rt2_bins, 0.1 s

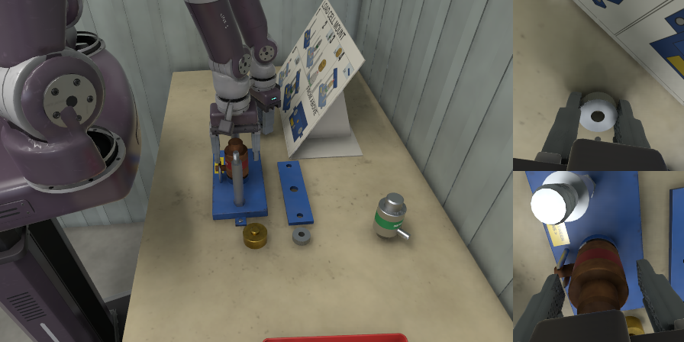R 336 -16 92, -1 -1 -100, 96 -28 0, 75. L 468 156 26, 0 0 -100, 23 -97 0, 35. Base. Camera 158 -638 618, 25 70 -67, 93 -36 -2

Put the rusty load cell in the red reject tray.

0 128 128 128 128 128 128 161 128 128 128 128 128 128 186 128 128 128
